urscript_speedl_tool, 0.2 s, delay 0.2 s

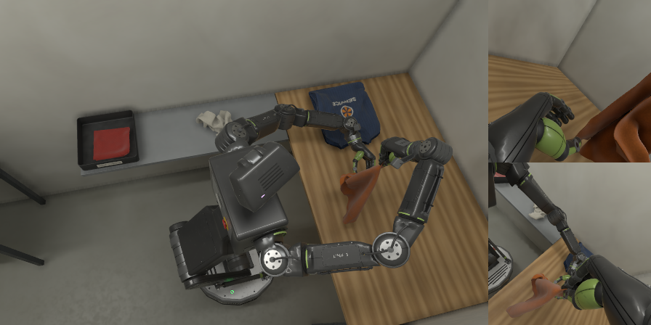R 516 1012 497, 5 99 -13, -37 13 92, 0, tips 13 44 124, 21 50 126, 3 47 125, -12 47 122, -27 49 109. L 557 1299 580, -26 34 -90, -96 0 28, 33, tips 15 -23 124, 21 -70 125, 4 -71 125, -13 -71 122, -27 -73 110. Base. Camera 1477, 4 90 43, 100 -5 0

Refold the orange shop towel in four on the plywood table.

speedl(in_tool([0.000, 0.000, 0.000, 0.00, 0.00, 0.00]), a=5) # right
rq_move(255) # right
set_thumb([0.000, 0.000, 0.000]) # right
set_index([0.000, 0.000, 0.000]) # right
set_middle([0.000, 0.000, 0.000]) # right
set_ring([0.000, 0.000, 0.000]) # right
set_little([0.000, 0.000, 0.000]) # right
speedl(in_tool([-0.001, -0.001, 0.043, 0.00, 0.00, 0.00]), a=5) # left
rq_move(168) # left
set_thumb([0.000, 0.000, 0.000]) # left
set_index([0.000, 0.000, 0.000]) # left
set_middle([0.000, 0.000, 0.000]) # left
set_ring([0.000, 0.000, 0.000]) # left
set_little([0.000, 0.000, 0.000]) # left
set_base([0.000, 0.000, 0.00])
